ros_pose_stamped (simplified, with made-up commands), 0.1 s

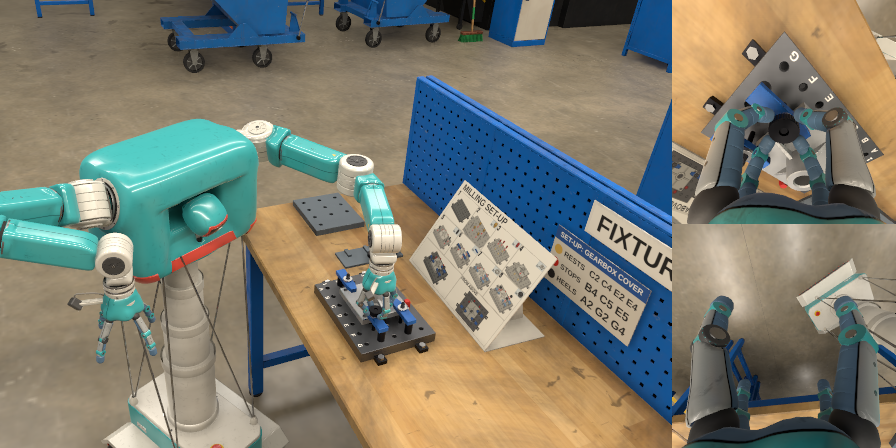R 289 -360 166, -1 0 -100, -17 98 0, 126, tips 0 -73 123, 72 0 123, 0 72 123, -72 0 123. L 581 154 98, 0 0 -100, -44 -90 0, 34, tips 0 24 123, 23 0 123, 0 -24 123, -24 0 122. Base. Camera 1200 -866 1079, -51 68 -53, 77 63 6
right_pose: {position: {x: 0.2891, y: -0.3597, z: 0.1662}, orientation: {x: 0.087, y: -0.996, z: 0.000, w: 0.005}}
right_gripper: {position: 0.1261}
right_thumb: {thumb_x: 0.0000, thumb_y: -0.0726, thumb_z: 0.1232}
right_index: {index_x: 0.0724, index_y: 0.0000, index_z: 0.1233}
right_middle: {middle_x: 0.0000, middle_y: 0.0724, middle_z: 0.1233}
right_ring: {ring_x: -0.0724, ring_y: 0.0000, ring_z: 0.1233}
left_pose: {position: {x: 0.5813, y: 0.1536, z: 0.0975}, orientation: {x: 0.975, y: -0.224, z: 0.001, w: 0.002}}
left_gripper: {position: 0.0342}
left_thumb: {thumb_x: 0.0000, thumb_y: 0.0238, thumb_z: 0.1229}
left_index: {index_x: 0.0234, index_y: 0.0000, index_z: 0.1229}
left_middle: {middle_x: 0.0000, middle_y: -0.0238, middle_z: 0.1226}
left_ring: {ring_x: -0.0241, ring_y: 0.0000, ring_z: 0.1225}
base: {forward: 0.0000, left: 0.0000, turn_left: 0.000}

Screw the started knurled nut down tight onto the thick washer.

right_pose: {position: {x: 0.2893, y: -0.3597, z: 0.1662}, orientation: {x: 0.087, y: -0.996, z: 0.000, w: 0.005}}
right_thumb: {thumb_x: 0.0000, thumb_y: -0.0725, thumb_z: 0.1232}
right_index: {index_x: 0.0723, index_y: 0.0000, index_z: 0.1233}
right_middle: {middle_x: 0.0000, middle_y: 0.0723, middle_z: 0.1233}
right_ring: {ring_x: -0.0723, ring_y: 0.0000, ring_z: 0.1233}
left_pose: {position: {x: 0.5808, y: 0.1540, z: 0.1010}, orientation: {x: 0.974, y: -0.225, z: 0.001, w: 0.002}}
left_gripper: {position: 0.0540}
left_thumb: {thumb_x: 0.0000, thumb_y: 0.0339, thumb_z: 0.1228}
left_index: {index_x: 0.0347, index_y: 0.0000, index_z: 0.1229}
left_middle: {middle_x: 0.0000, middle_y: -0.0340, middle_z: 0.1226}
left_ring: {ring_x: -0.0342, ring_y: 0.0000, ring_z: 0.1225}
base: {forward: 0.0000, left: 0.0001, turn_left: 0.000}
